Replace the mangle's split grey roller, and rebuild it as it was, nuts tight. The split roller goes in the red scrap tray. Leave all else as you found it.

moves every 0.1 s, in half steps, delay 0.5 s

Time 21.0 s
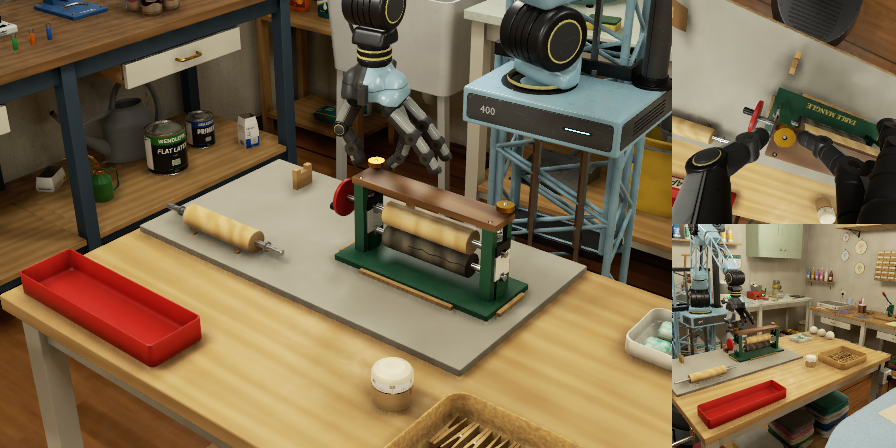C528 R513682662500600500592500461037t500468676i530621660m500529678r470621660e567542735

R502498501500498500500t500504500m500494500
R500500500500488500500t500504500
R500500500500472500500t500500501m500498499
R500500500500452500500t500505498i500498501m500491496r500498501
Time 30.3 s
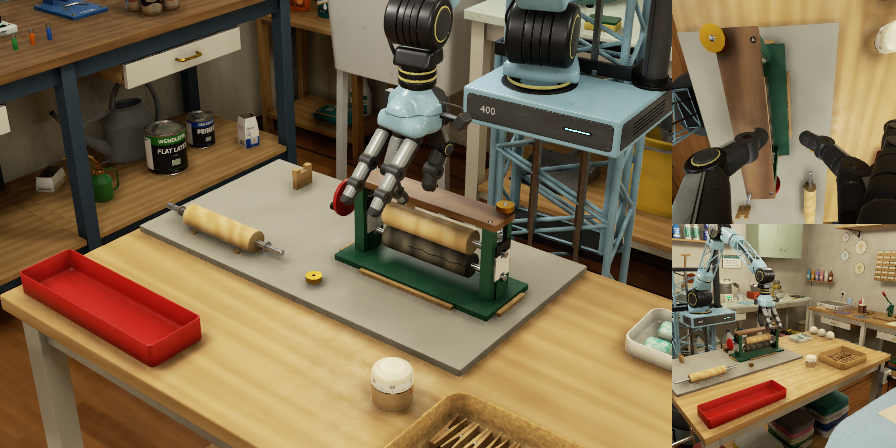C528 R529678624500600499423499437041t500467676i530624657m500531678r470625657e579548708

R559488490500572500500
R557488491500572500500
R559488493500572500500
R559492490500572500500
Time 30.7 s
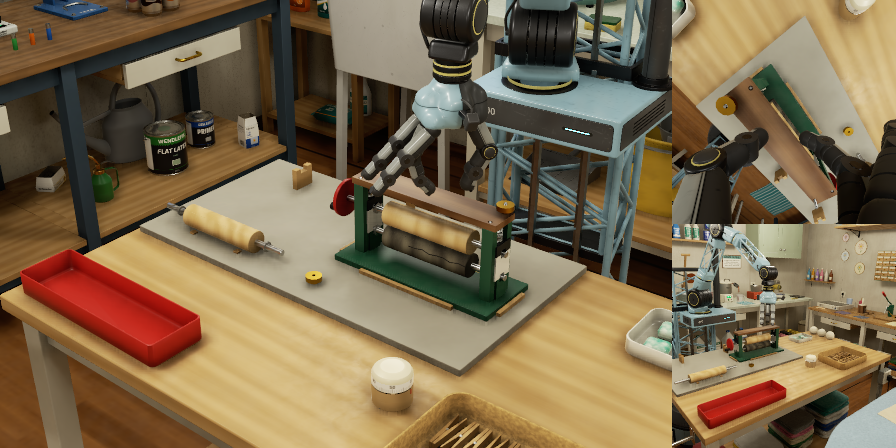C528 R542675622499600499401499488041t500467676i530624657m500531678r470625657e588546709

R546510492500558500500
R528530495500536500500
R513528498500518500500
R506512500
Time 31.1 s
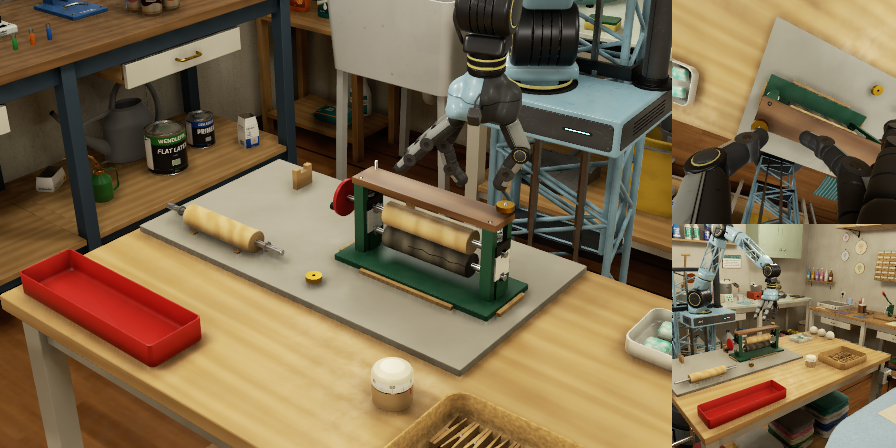C528 R555672620500600500409500541041t500467676i530624657m500531678r470625657e596545711

hold
hold
R498514499503498503500t500501500m500498500
R500528500506498505500t500503499m500496499r500499500
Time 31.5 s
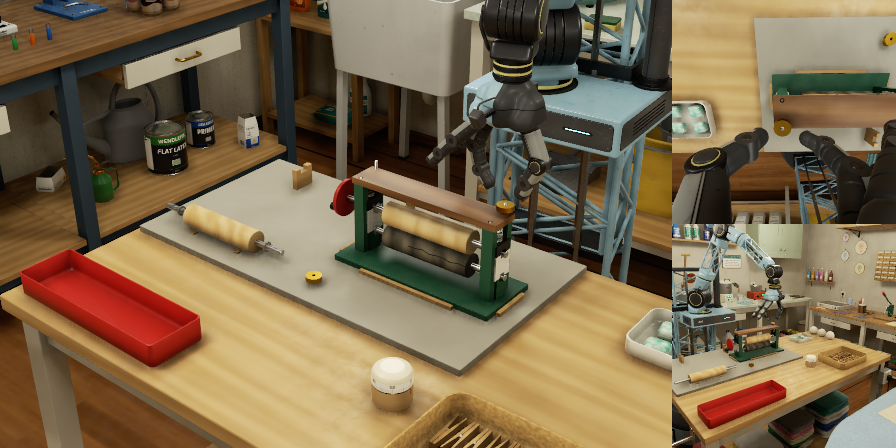C528 R564675618500600500430500571041t500467676i530624657m500531678r470625657e601545710

R500534500t500509498i500496504m500486496r500497503
R500530500t500501500i500500499m500498500r500500499
R500516503t500500501i500501499m500502501r500501499
Rm500506502
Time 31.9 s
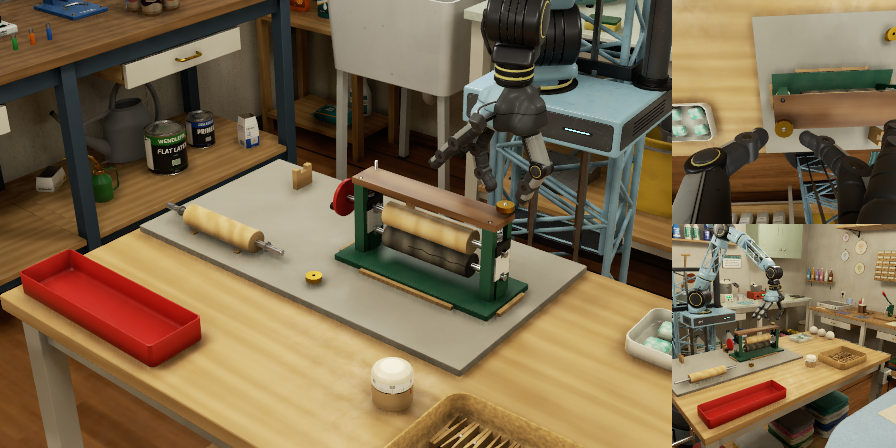C528 R564676618499600500431500572041t500467676i530624657m500531678r470625657e602546709

Rr500504496
hold
Rt500502500m500498500r500504497
Rt500506500m500494500
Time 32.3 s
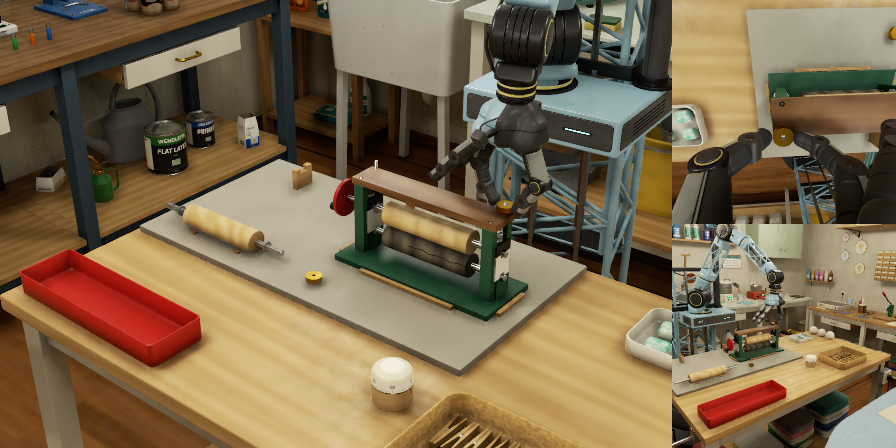C528 R564682618497600503430496571029t500471675i530622659m500524677r470623658e602548704

Rt500509500m500491500
Rt500506500m500495500
Rt500501499m500499499
Rt500511496i500496503m500484494r500497503
Rt500521491i500493506m500468485r500493506
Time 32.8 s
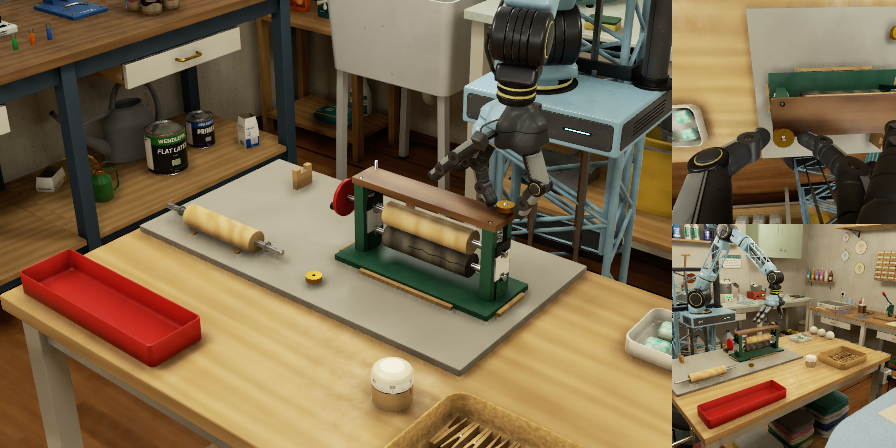C528 R564683618497600502430496571035t500469676i530625657m500528678r470622660e602548704

Rt500529487i500493506m500458478r500493506
R500498500500498500500i500492506m500460479r500492506
R500498500500488500500i500492506m500460479r500492506
R500498500500476500500i500492506r500492506
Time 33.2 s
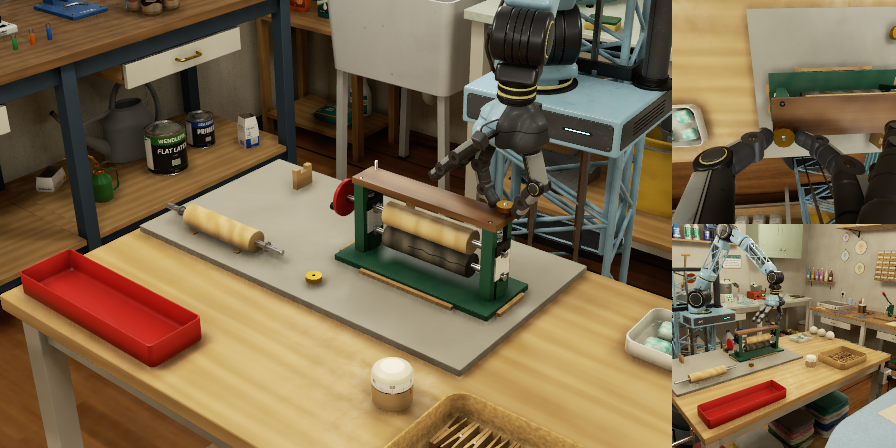C528 R564683618497600502430496571027t500474676i530625657m500524678r470625657e602548704

R500498500500458500500i500492505r500492505
R500498500500440500500i500492505r500492505
R500498500500424500500i500492505r500492505
R500498503500416500500i500492505r500492505
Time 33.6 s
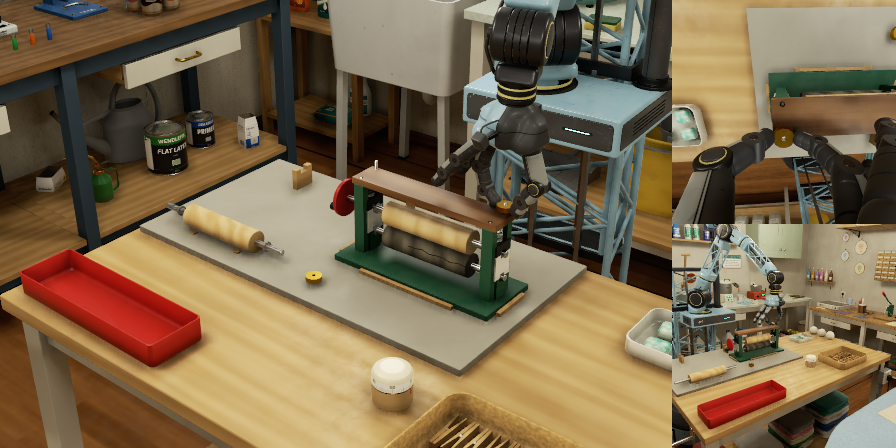C528 R564683618497600502428496569022t500476675i530615665m500521677r470615665e602548704

R499498502500412500500i500492504r500493504
R499498502500412500500
R499498502500414500500
R500498503500414500500i500496501
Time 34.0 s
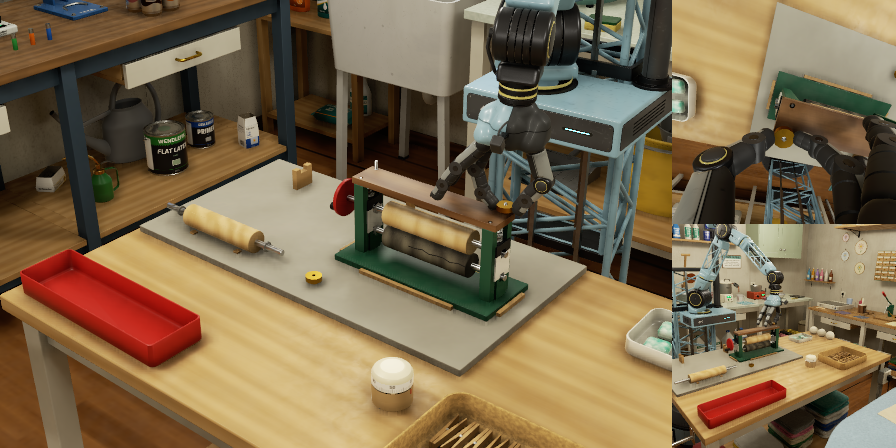C528 R564683618496600501409496541021t500476675i530607670m500521677r470607670e600547705

R499498502500414500500
R499498502501414498500
R499498502501416498500
R499498502498416499500
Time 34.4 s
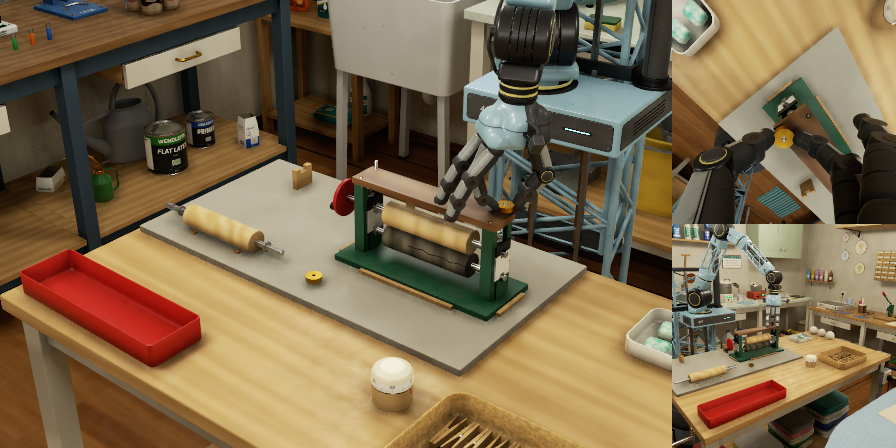C528 R564683618495600499403495477021t500477675i530598675m500521677r470599675e596546708

R499498502498414499500
R499498502500420500500
R499498502500428500500
R499498502500450500500
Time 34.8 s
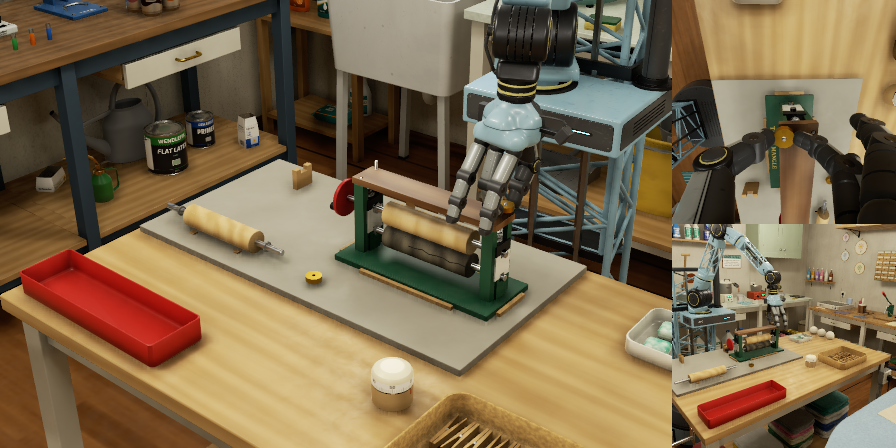C528 R564683618497600497436495423021t500476675i530594676m500521677r470599675e591546710

R500498500501478498500
hold
hold
hold
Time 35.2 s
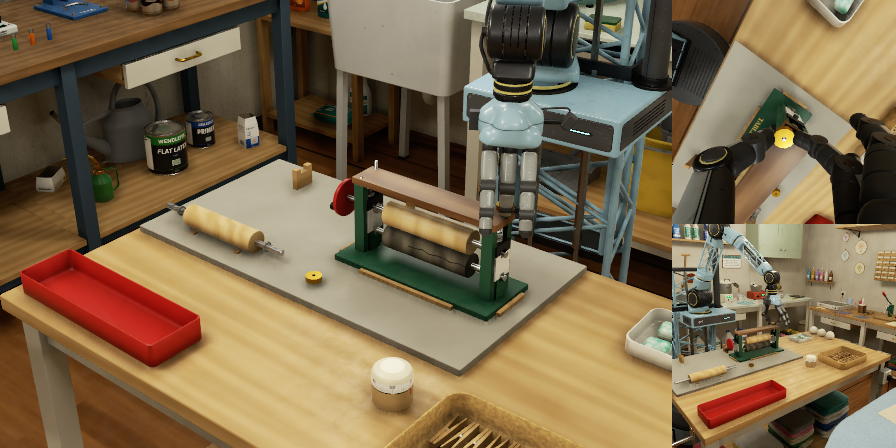C528 R564683618499600495491495401021t500477675i530594676m500521677r470599675e586545712

hold
hold
R500496503
hold
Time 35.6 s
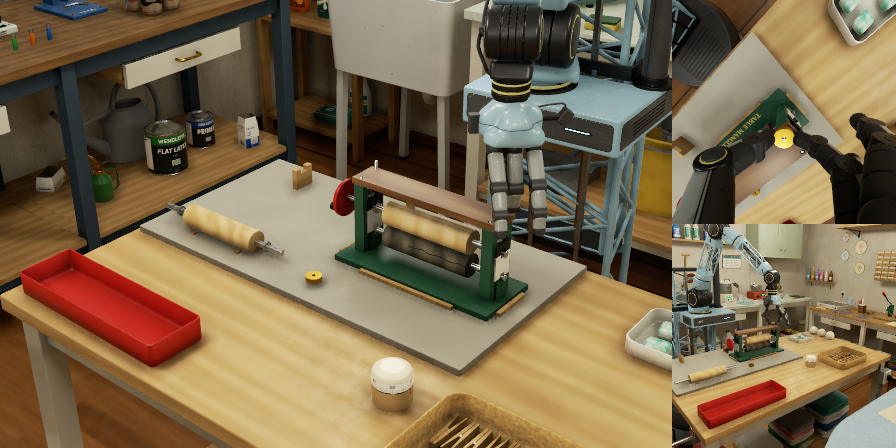C528 R564683618501600495507495400021t500477675i530594676m500521677r470599675e584546712

hold
R500492497504500501500t500519493m500470487r500499500
R501488493509500502500t500506498m500491497
R499488489t500499500m500501500r500501500
R497490485r500501500
R486496483t500501499
R474500478t500502499m500503500e496510480
R473502469500500500500t500501499i500504498m500505501r500503498
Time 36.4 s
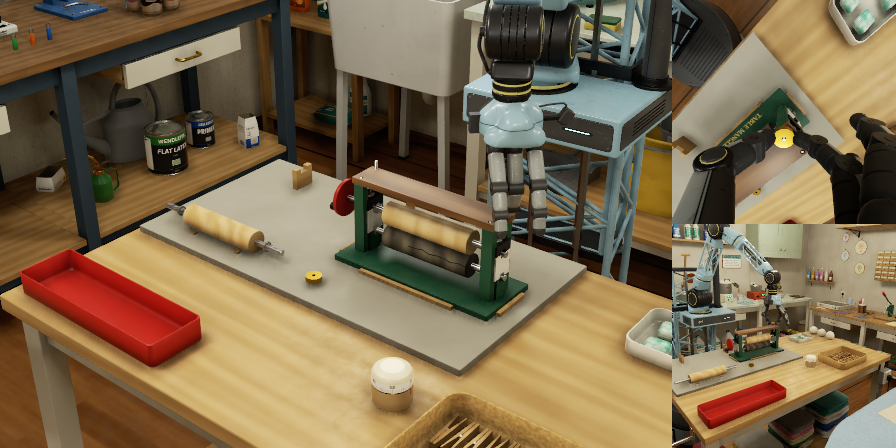C528 R564682618500600497507497400022t500476675i530594676m500521678r470598675e584546712

R484502463t500500499i500513494m500506501r500511493
R500504460t500499499i500520489r500515491
R514502462i500517490m500503500r500516489
R530502471i500515490m500502500r500513490
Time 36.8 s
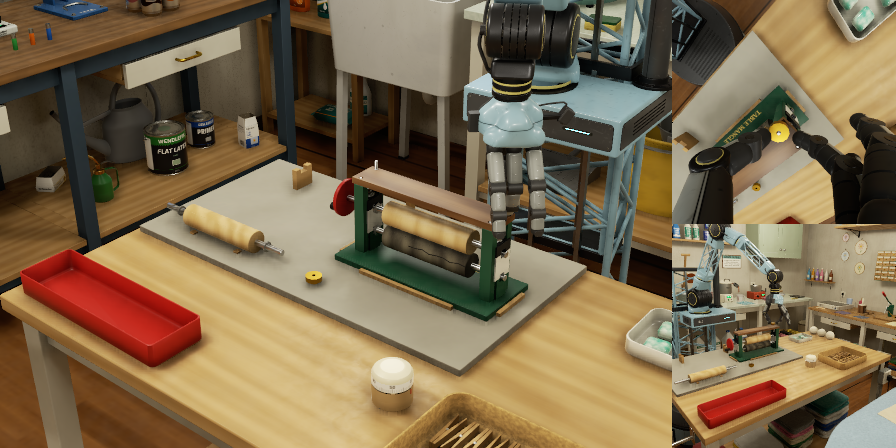C528 R561681615500600500507500400029t500470676i530594676m500522677r470599675e584547709

R543504484i500511492r500509492
R552502500i500509493r500511491
R542502515t500497501
R526502528t500496502i500503497
